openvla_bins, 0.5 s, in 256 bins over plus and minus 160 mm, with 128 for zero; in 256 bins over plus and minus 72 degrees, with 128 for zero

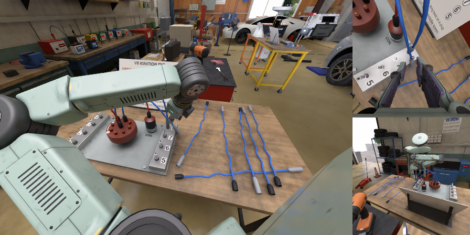R -7 1 509, -18 38 91, 67 -63 40, 25. Base. Head -29 41. Camera 1353, 0 -75 -66

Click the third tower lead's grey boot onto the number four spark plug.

158 146 169 133 86 103 53 128 128 128 128 128
